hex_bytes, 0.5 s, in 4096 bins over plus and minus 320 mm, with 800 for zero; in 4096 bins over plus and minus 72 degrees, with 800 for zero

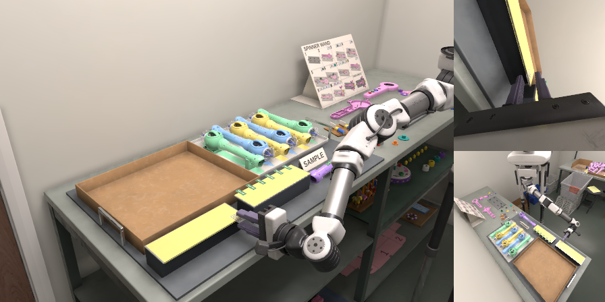R 37 595 780, -70 15 70, -10 -99 11, 24. Base. Camera 663, 0 46 89, 100 0 0

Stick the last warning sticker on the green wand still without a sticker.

800800800800800800FFF800800800
